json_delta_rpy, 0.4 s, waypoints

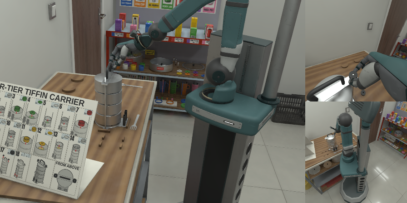R 232 -407 1149, 57 -22 -79, -35 -94 0, 11, tips 14 29 124, 16 65 125, 6 45 63. Base. Camera 1176 459 1620, -74 -51 -45, -59 80 6

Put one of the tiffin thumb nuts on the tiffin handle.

{"arm": {"position": {"x": -1.0, "y": -1.4, "z": 0.1}, "rotation": {"roll": -0.7, "pitch": -1.7, "yaw": -1.2}, "grip": 0.18, "thumb": {"thumb_x": -0.2, "thumb_y": -3.8, "thumb_z": 0.1}, "index": {"index_x": -0.2, "index_y": 3.7, "index_z": 0.0}, "middle": {"middle_x": 0.0, "middle_y": 0.1, "middle_z": 0.0}}}
